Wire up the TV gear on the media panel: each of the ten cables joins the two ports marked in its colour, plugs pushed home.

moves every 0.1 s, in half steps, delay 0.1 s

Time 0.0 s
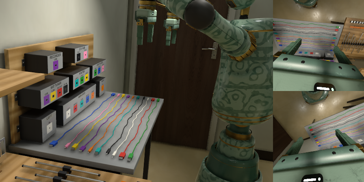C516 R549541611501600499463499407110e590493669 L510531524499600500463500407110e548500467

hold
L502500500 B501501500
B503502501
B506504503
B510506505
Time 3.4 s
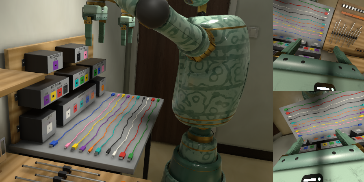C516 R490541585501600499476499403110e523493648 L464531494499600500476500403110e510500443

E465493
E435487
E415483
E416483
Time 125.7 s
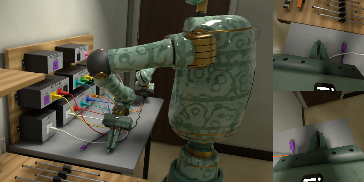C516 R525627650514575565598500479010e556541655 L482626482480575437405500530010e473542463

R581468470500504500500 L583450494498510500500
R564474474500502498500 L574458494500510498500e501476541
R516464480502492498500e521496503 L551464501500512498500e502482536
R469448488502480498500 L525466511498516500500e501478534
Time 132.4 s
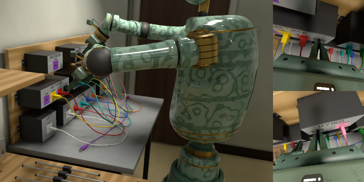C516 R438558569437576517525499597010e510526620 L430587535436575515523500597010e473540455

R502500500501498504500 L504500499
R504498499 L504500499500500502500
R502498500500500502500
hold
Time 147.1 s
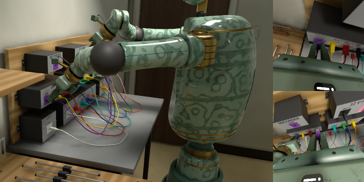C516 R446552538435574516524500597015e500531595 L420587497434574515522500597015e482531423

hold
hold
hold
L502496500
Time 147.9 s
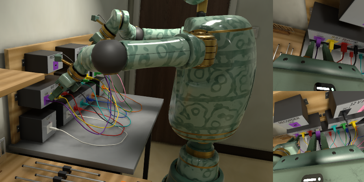C516 R447552538435574515523500597015e501531595 L424583496434574515522500597029e484529421

R494502475 L560454446
R487504450 L556468428500500500515
R481508422e495510423 L553476417
R476510411 L550482413500500498513
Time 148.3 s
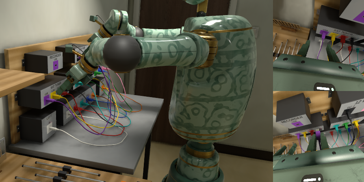C516 R445552533435575516524500597015e500531590 L436574486434573515522500597058e493525409

R472514420 L547484416
R466516440 L542484423500500500506
R464516467 L534488441
R469512488 L524492460
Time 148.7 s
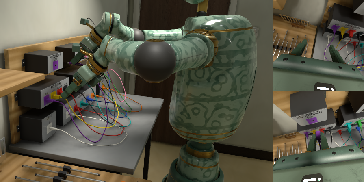C516 R438555517435575516524500597015e500532572 L446570468434573515523500597077e512526394

R478508501 L512496479
R484506503
R492504502
hold
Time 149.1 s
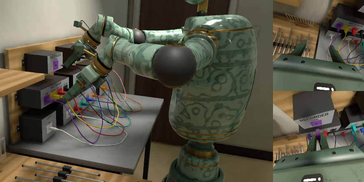C516 R433557515435574516523500597015e500532569 L449569462434573515523500597077e520526390

hold
hold
hold
R492498502
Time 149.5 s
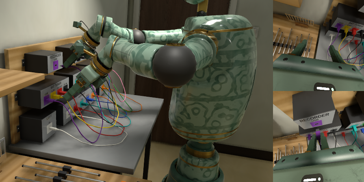C516 R432558515435574515523500597015e500533569 L449569462434573515523500597077e520526390

R484498503502500500500
R482500504
R483500506
R483500506500500498500
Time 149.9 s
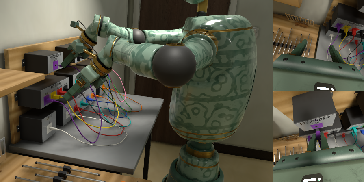C516 R430558516435574516523499597015e500532568 L449569462434573515522500597077e520526390

R485498505
R486498503
R484500503
hold
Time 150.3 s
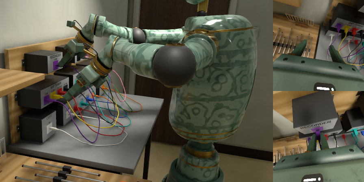C516 R427558517436575516523499597015e501531566 L449569462434573515522500597077e520526390

R489500505 L498500500
hold
R489500505
hold
R483500506
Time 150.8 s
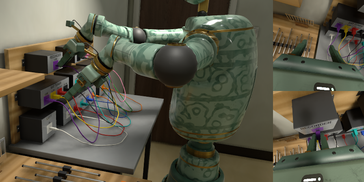C516 R426558517437576516523499597015e501531566 L450569462434573515523500597077e520526390

R477498507
R475500508502500508500
R477500505503500512500
R477498507501496506500
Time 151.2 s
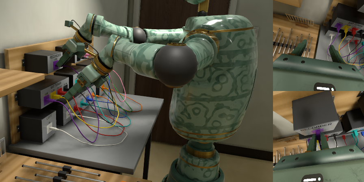C516 R425558517436575516523499597015e501530565 L450569462434573515523500597077e520526390

R475496508498494498500
R477498507498502500500
R477498505501508504500
R484498503502506508500
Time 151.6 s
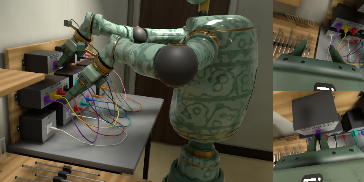C516 R425558517439578515523499597015e501530565 L450569462434573515522500597077e520526390

R493498504502500510500
R498498502
R502498502501498506500
R502498500
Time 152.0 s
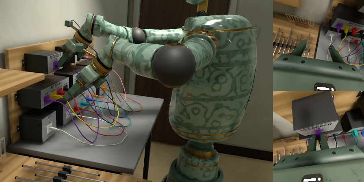C516 R425558517437576517524499597015e501530565 L449569462434573515523500597077e520526390

hold
hold
R504498499500500500510
hold
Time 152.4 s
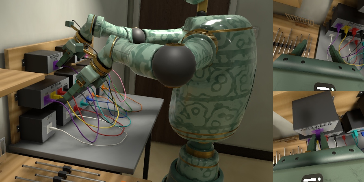C516 R425558517436575517524499597016e501531566 L449569462434573515522500597077e520526390

hold
hold
R508490500
R524472497
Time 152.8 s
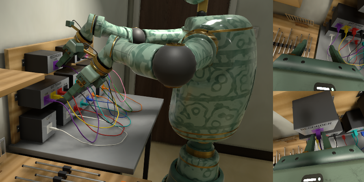C516 R426558517436575517524499597025e501531566 L449569462434573515522500597077e520526390

R544456494
R561446499
R574452518500500500500
R578474546e493494571
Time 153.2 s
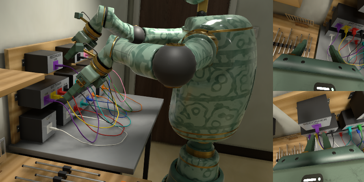C516 R436548516436575516523499597025e500529569 L449569462434573515523500597077e520526390

R569494571500500498507e494490592
R552504589499500494500e500492600
R542508597498502490506e508494601
R536508599500502490500e516496599
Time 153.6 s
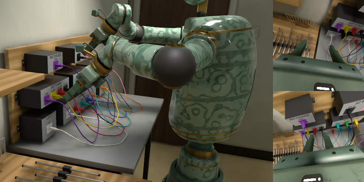C516 R450547532436576515523500597038e499528587 L449569462434573515523500597077e520527390

R537508600500502490506e522500600
R535508601498502490500
R535508601498500490507
R535508601500500490500
